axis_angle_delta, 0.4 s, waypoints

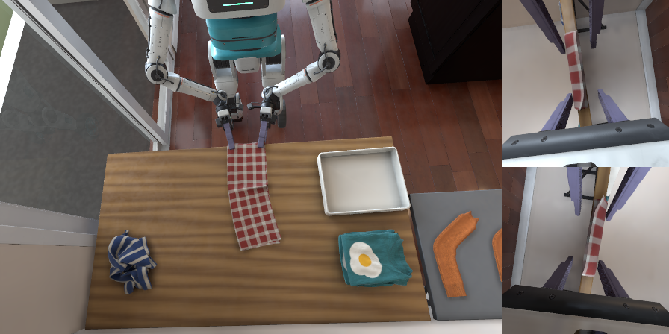R 498 -80 777, 98 21 -7, 7 1 100, 62. L 498 45 778, 98 -21 -7, -7 1 -100, 62. Base. Camera 943 62 1899, -30 -6 -95, 4 100 -7

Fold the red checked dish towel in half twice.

right position: 0.4 0.0 -0.8; rotation: -0.80 0.41 0.44 0.1
left position: 0.5 0.0 -0.8; rotation: -0.25 0.94 -0.23 0.2
base: 0.0 0.0 0.0
